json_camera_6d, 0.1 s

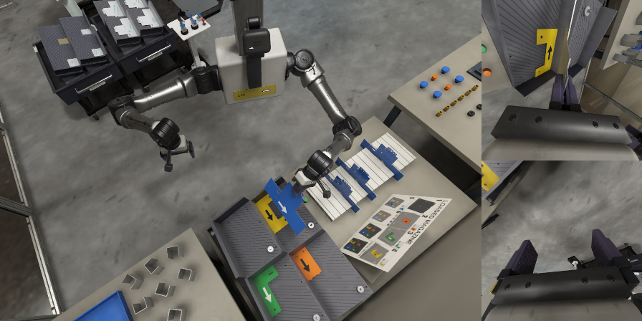R -245 -22 1079, 8 44 89, -98 17 0, 94. L 233 129 1128, -40 71 58, -79 5 -62, 1. Base. Camera 1385, -8 -44 -89
{"right": {"position": [-0.245, -0.022, 1.079], "rotation": [0.153, 0.880, -0.449, -0.985, 0.173, 0.004], "gripper": 0.094}, "left": {"position": [0.233, 0.129, 1.128], "rotation": [0.469, 0.702, -0.536, -0.785, 0.054, -0.617], "gripper": 0.001}, "base": [0.000, 0.000, 0.000]}

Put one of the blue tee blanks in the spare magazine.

{"right": {"position": [-0.245, -0.022, 1.079], "rotation": [0.153, 0.880, -0.450, -0.985, 0.173, 0.004], "gripper": 0.094}, "left": {"position": [0.181, 0.157, 1.120], "rotation": [0.459, 0.695, -0.553, -0.765, -0.007, -0.644], "gripper": 0.000}, "base": [0.000, 0.000, 0.000]}
